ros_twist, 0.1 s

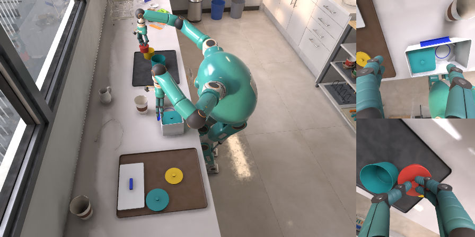R 597 -401 998, 0 2 -100, 79 -61 -1, 6, tips 0 -17 145, 12 6 146, -12 6 146. L 362 325 1064, 0 0 -100, 0 -100 0, 126, tips 0 75 145, 12 -74 147, -12 -74 147. Base. Camera 194 1266 2025, 5 -66 -75, -100 -8 0

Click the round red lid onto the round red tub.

right_twist: {linear: {x: -0.063, y: -0.210, z: 0.026}, angular: {x: -0.04, y: -0.01, z: 0.26}}
right_gripper: {position: 0.000}
right_thumb: {thumb_x: 0.000, thumb_y: 0.000, thumb_z: 0.000}
right_index: {index_x: 0.000, index_y: 0.000, index_z: 0.000}
right_middle: {middle_x: 0.000, middle_y: 0.000, middle_z: 0.000}
left_twist: {linear: {x: 0.000, y: 0.000, z: 0.000}, angular: {x: 0.00, y: 0.00, z: 0.00}}
left_gripper: {position: 0.126}
left_thumb: {thumb_x: 0.000, thumb_y: 0.000, thumb_z: 0.000}
left_index: {index_x: 0.000, index_y: 0.000, index_z: 0.000}
left_middle: {middle_x: 0.000, middle_y: 0.000, middle_z: 0.000}
cmd_vel: {linear: {x: 0.000, y: 0.000}, angular: {z: 0.00}}
